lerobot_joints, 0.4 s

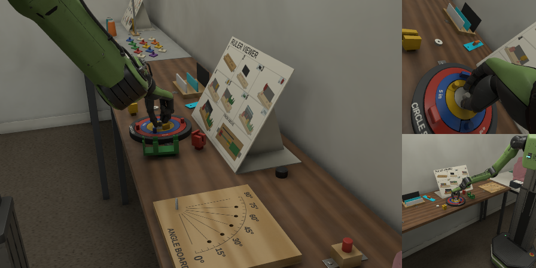R joints 6 32 76 -59 57, 481 -483 36, 2 -3 -100, 59 -80 4, 20, tips 15 29 125, 24 64 126, 7 64 126, -10 40 65. Torso joints 822. Base. Camera -729 -287 548, 88 -24 -42, -27 -96 -2
{"j1.pos": 5.8, "j2.pos": 32.1, "j3.pos": 76.1, "j4.pos": -59.2, "j5.pos": 56.9, "grip.pos": 21, "thumb_x.pos": 15.0, "thumb_y.pos": 29.1, "thumb_z.pos": 125.0, "index_x.pos": 23.6, "index_y.pos": 64.4, "index_z.pos": 125.8, "middle_x.pos": 6.8, "middle_y.pos": 64.3, "middle_z.pos": 125.7, "ring_x.pos": -10.3, "ring_y.pos": 40.4, "ring_z.pos": 65.3, "t1.pos": 821.7, "forward.pos": 0.0, "left.pos": 0.0, "turn_left.pos": 0.0}

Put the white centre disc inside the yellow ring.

{"j1.pos": 3.6, "j2.pos": 34.6, "j3.pos": 86.2, "j4.pos": -67.6, "j5.pos": 58.6, "grip.pos": 22, "thumb_x.pos": 15.0, "thumb_y.pos": 28.9, "thumb_z.pos": 125.0, "index_x.pos": 24.0, "index_y.pos": 64.8, "index_z.pos": 125.8, "middle_x.pos": 6.7, "middle_y.pos": 64.7, "middle_z.pos": 125.7, "ring_x.pos": -10.3, "ring_y.pos": 40.4, "ring_z.pos": 65.5, "t1.pos": 821.7, "forward.pos": 0.0, "left.pos": 0.0, "turn_left.pos": 0.0}
